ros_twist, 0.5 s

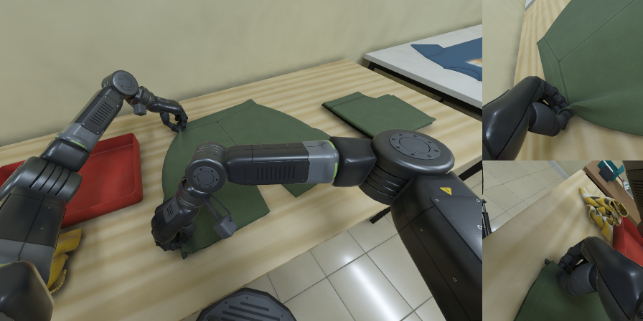R 264 191 14, 0 0 -100, -64 77 0, 0, tips 15 45 120, 20 59 124, 4 60 124, -12 58 122, -28 60 109. L 637 370 16, 2 2 -100, -69 73 0, 0, tips 16 -44 121, 20 -59 124, 4 -57 123, -12 -57 122, -28 -59 109. Base. Head 11 40. Camera 159 20 456, 63 15 -76, 20 -98 -3

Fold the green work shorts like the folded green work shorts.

right_twist: {linear: {x: 0.005, y: -0.006, z: 0.000}, angular: {x: 0.00, y: 0.00, z: 0.00}}
right_gripper: {position: 0.000}
right_thumb: {thumb_x: -0.001, thumb_y: 0.003, thumb_z: -0.001}
right_index: {index_x: 0.000, index_y: -0.003, index_z: 0.000}
right_middle: {middle_x: 0.001, middle_y: -0.003, middle_z: 0.000}
right_ring: {ring_x: 0.000, ring_y: -0.002, ring_z: 0.000}
right_little: {little_x: 0.002, little_y: -0.002, little_z: 0.000}
left_twist: {linear: {x: 0.005, y: -0.006, z: 0.001}, angular: {x: 0.00, y: 0.00, z: 0.00}}
left_gripper: {position: 0.000}
left_thumb: {thumb_x: 0.002, thumb_y: -0.007, thumb_z: -0.004}
left_index: {index_x: 0.000, index_y: 0.006, index_z: -0.002}
left_middle: {middle_x: 0.001, middle_y: 0.004, middle_z: -0.001}
left_ring: {ring_x: 0.000, ring_y: 0.005, ring_z: 0.000}
left_little: {little_x: 0.000, little_y: 0.004, little_z: 0.000}
cmd_vel: {linear: {x: 0.000, y: 0.000}, angular: {z: 0.000}}
head: {pan: 0.00, tilt: 0.00}
